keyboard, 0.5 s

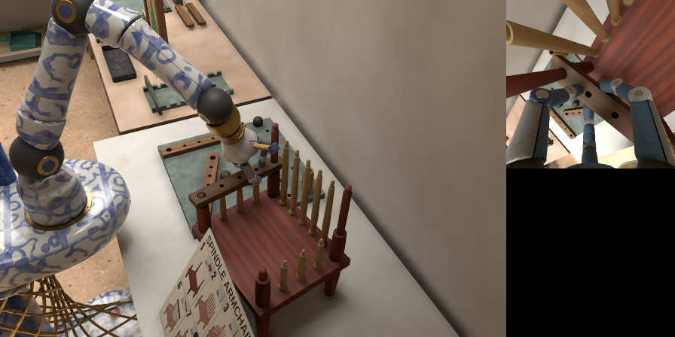R -2 791 846, 32 92 23, -75 39 -53, 33, tips 0 -20 144, 24 10 146, -25 11 146. Base. Camera 1064, 0 68 73, 100 1 0

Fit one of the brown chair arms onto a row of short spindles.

> d1 f3 s1 x15
